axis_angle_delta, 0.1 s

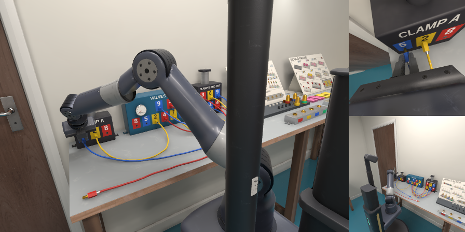R 614 378 60, 63 0 -78, 0 -100 1, 13. Base. Camera -256 366 398, 85 -42 -33, -47 -88 -7

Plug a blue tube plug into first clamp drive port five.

position: 1.5 0.0 0.2; rotation: 0.49 -0.87 0.00 1.0; gripper: 0.0
base: 0.0 0.0 0.0
